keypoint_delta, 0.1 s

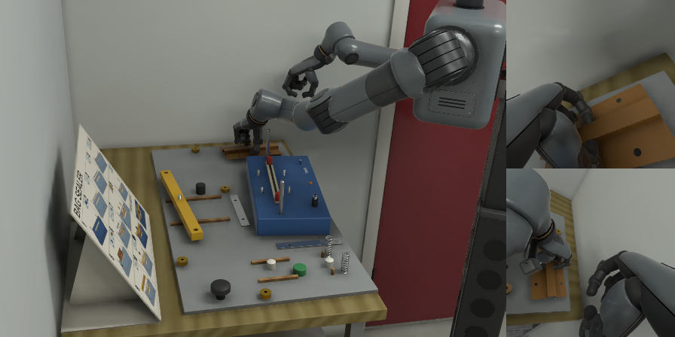R 164 655 1859, 0 100 0, -94 1 35, 4, tips 17 32 108, 25 61 109, 6 44 75, -13 40 66. L 15 821 1815, 0 100 0, 54 0 -84, 8, tips 17 -29 107, 25 -63 109, 6 -44 65, -13 -41 58. Base. Camera 840, 1 44 90, 100 -3 0

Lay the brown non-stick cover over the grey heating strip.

R500500500505499498496499501t500500500i500500500m500500500r500501500 L500460497497500507505500493t501497499i500505498m500499498r500500500 B500500500
